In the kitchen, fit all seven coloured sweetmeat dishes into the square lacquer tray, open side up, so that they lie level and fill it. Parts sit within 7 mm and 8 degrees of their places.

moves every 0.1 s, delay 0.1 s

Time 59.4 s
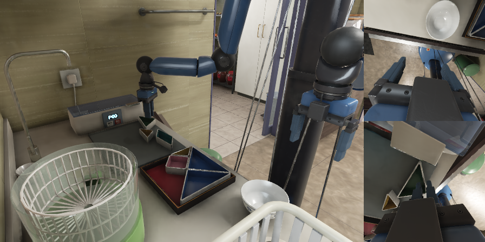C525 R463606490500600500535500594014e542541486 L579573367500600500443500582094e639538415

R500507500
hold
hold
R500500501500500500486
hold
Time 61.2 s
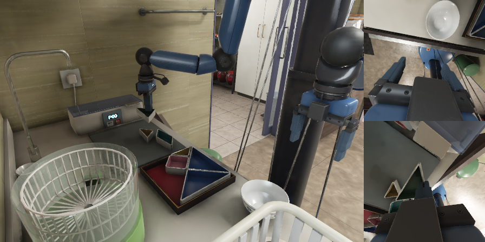C525 R463596486500600500519500598003e543541486 L579573367500600500443500582094e639538415

R503499474500481500500
R504499473500481500500
R504499474499481500500
R503499474499481499500
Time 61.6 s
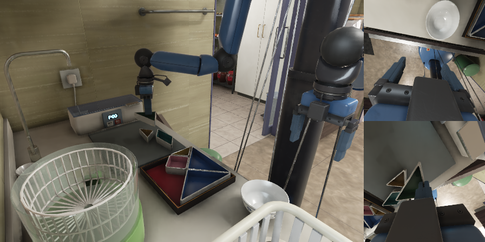C525 R464596475500600501489499599003e544541484 L579573367500600500443500582094e639538415

R503500474500481499500
R503500474500481500500
R503499474499482500500
R503499473499482500500
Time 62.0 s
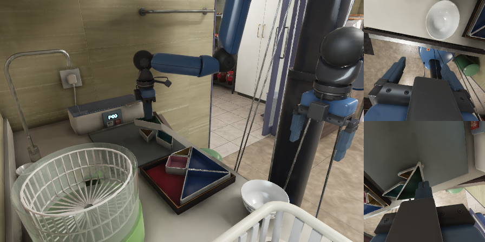C525 R466596463500600501461499592003e543541483 L579573367500600500443500582094e639538415

R504499473500481500500
R504499474500481500500
R503500474499481500500
R503500474499481500500
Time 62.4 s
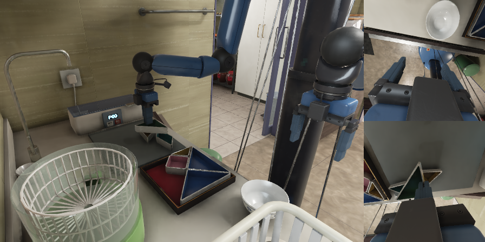C525 R467596451500600501436500577003e541541480 L579573367500600500443500582094e639538415

R503499474500481500500
R503499474500481500500
R504499474499481500500
R504499473499481500500
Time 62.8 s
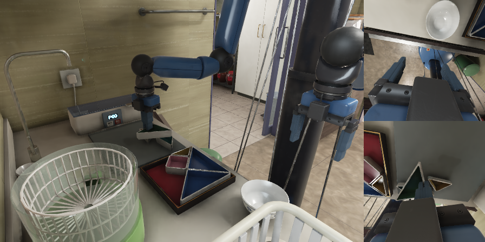C525 R468596440500600501416500555003e539540477 L579573367500600500443500582094e639538415

R503499474500481500500
R503500474500481500500
R503499474500482500500
R504499474500482500500
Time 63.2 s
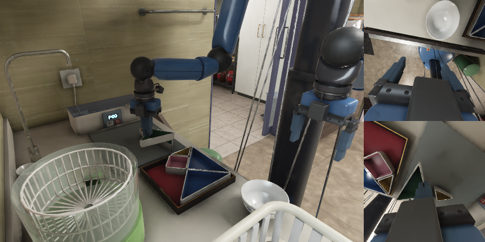C525 R470596428500600500404500527003e536539473 L579573367500600500443500582094e639538415

R504499474499481500500
R504500474499481499500
R503499474500481500500
R503500474500481500500
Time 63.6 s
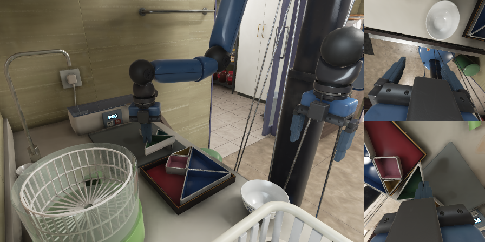C525 R471596416500600500400500499003e533537467 L579573367500600500443500582094e639538415

R503501474500481500500
R503503473500481500500
R504504474500482500500
R503505477499482500500
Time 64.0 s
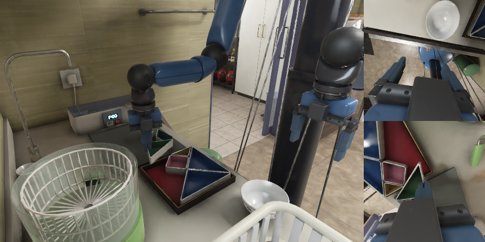C525 R472597404500600501405500469003e529534460 L579573367500600500443500582094e639538415

R503506480499482500500
R502505486500485500500
R501503491500489500500
R501502496
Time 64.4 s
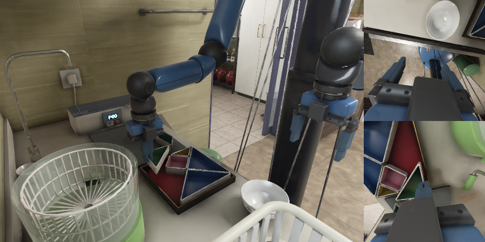C525 R473599396500600500416500446003e527532454 L579573367500600500443500582094e639538415

hold
R500499500500500500500
hold
R500500500
R500504500
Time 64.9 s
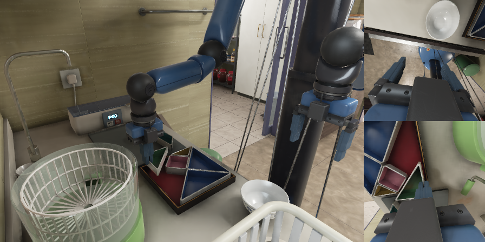C525 R474600394500600500419500442003e526531454 L579573367500600500443500582094e639538415

R500509500
R500513501
R500515501
R499513501
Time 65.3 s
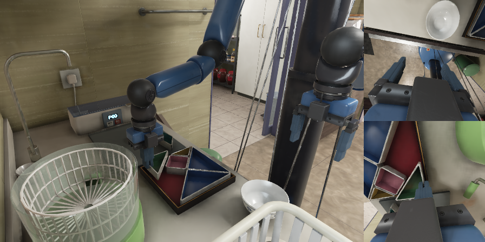C525 R474605395500600500419500442003e526531453 L579573367500600500443500582094e639538415

R499510501
R500507500
R500505500500500500512
hold
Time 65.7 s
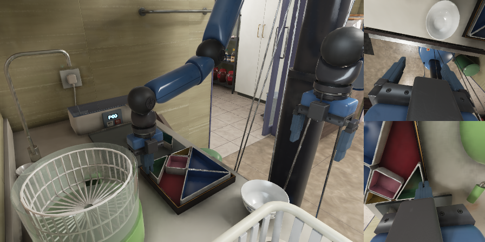C525 R473609395500600500419500442003e525530452 L579573367500600500443500582094e639538415

R500501500
hold
hold
hold
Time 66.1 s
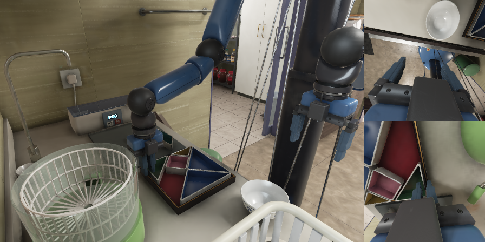C525 R473610395500600500419500442015e525530452 L579573367500600500443500582094e639538415

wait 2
R500489501
R500479502
R499477508500501500500
R497479516500502500500
